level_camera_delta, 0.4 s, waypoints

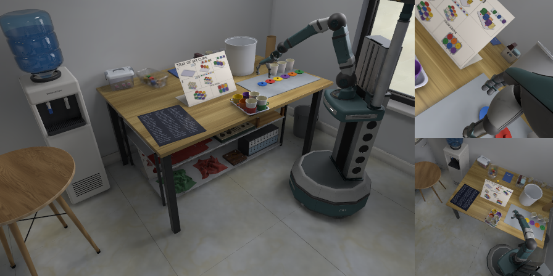R 372 795 1954, -4 100 -5, -75 0 66, 78, tips 15 0 124, 21 93 126, 4 93 125. Base. Camera 1678, -2 56 83, 100 4 0

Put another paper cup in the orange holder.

R567501650499533501502t500499500i500502500m500501500 B500500500
